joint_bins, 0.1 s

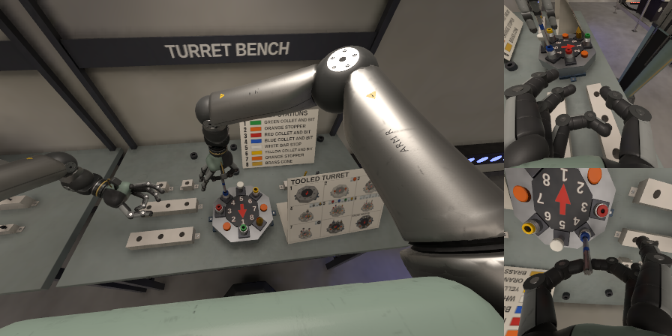R joints 106 -4 -118 79 -61 22 70, 532 79 217, -2 6 -100, -27 96 6, 6, tips 0 -13 128, 23 78 145, 0 10 130, -23 78 145. L joints 89 64 -120 77 -59 68 90, 446 330 198, -22 -86 -46, -97 26 -1, 36, tips 0 28 145, 23 -51 147, 0 -26 146, -23 22 97. Torso joints 849. Base. Head -5 50. Camera 133 -3 751, 64 -6 -77, -9 -100 0

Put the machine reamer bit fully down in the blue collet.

127 128 128 128 128 127 128 0 128 128 128 128 128 128 128 128 128 128 128 128 128 128 128 128 128 128 128 73 128 128 128 128 128 128 128 128 128 128 128 128 128 128 128 128 128 128
